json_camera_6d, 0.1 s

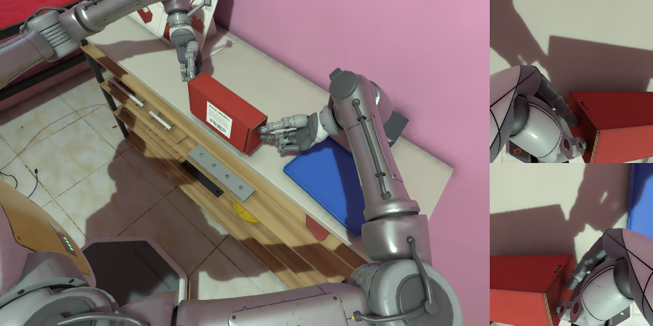R 49 -73 652, -99 7 12, 14 37 92, 9, tips 16 33 134, 17 68 135, 7 47 81, -11 44 72. L -136 -220 725, 11 94 -32, -7 -32 -95, 8, tips 16 -33 134, 17 -68 135, 6 -48 80, -11 -44 71. Base. Camera 1372, 9 -53 -84
{"right": {"position": [0.049, -0.073, 0.652], "rotation": [-0.017, -0.928, 0.371, 0.137, 0.366, 0.921], "gripper": 0.009, "thumb": [0.016, 0.033, 0.134], "index": [0.017, 0.068, 0.135], "middle": [0.007, 0.047, 0.081], "ring": [-0.011, 0.044, 0.072]}, "left": {"position": [-0.136, -0.220, 0.725], "rotation": [0.992, -0.126, -0.033, -0.071, -0.316, -0.946], "gripper": 0.008, "thumb": [0.016, -0.033, 0.134], "index": [0.017, -0.068, 0.135], "middle": [0.006, -0.048, 0.080], "ring": [-0.011, -0.044, 0.071]}, "base": [0.000, 0.000, 0.000]}

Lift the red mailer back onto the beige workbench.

{"right": {"position": [0.062, -0.086, 0.676], "rotation": [-0.011, -0.932, 0.362, 0.162, 0.356, 0.920], "gripper": 0.011, "thumb": [0.015, 0.030, 0.135], "index": [0.017, 0.069, 0.135], "middle": [0.007, 0.047, 0.081], "ring": [-0.011, 0.043, 0.071]}, "left": {"position": [-0.115, -0.227, 0.746], "rotation": [0.990, -0.137, -0.042, -0.081, -0.289, -0.954], "gripper": 0.011, "thumb": [0.016, -0.030, 0.134], "index": [0.016, -0.068, 0.135], "middle": [0.006, -0.047, 0.080], "ring": [-0.011, -0.044, 0.071]}, "base": [0.000, 0.000, 0.000]}
